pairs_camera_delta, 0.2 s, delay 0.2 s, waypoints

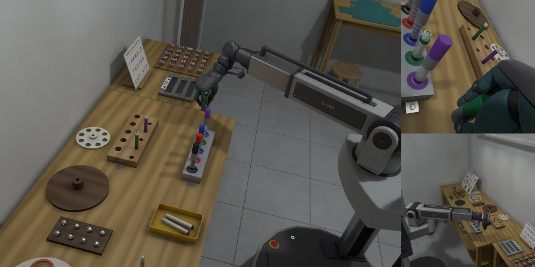R 17 -121 1604, -13 77 62, -81 28 -51, 13, tips 15 34 121, 24 61 123, 6 62 123, -8 29 64, -17 31 56. Camera 1021, 13 -77 -62

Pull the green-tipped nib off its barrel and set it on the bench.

position x=-5 y=+36 z=+31 rotation rx=+0.4 ry=+0.1 rz=+0.1 grip=-13 thumb thumb_x=+3 thumb_y=+24 thumb_z=-10 index index_x=-2 index_y=-11 index_z=-3 middle middle_x=+0 middle_y=-13 middle_z=-6 ring ring_x=+0 ring_y=-1 ring_z=+0 little little_x=+0 little_y=+0 little_z=+1
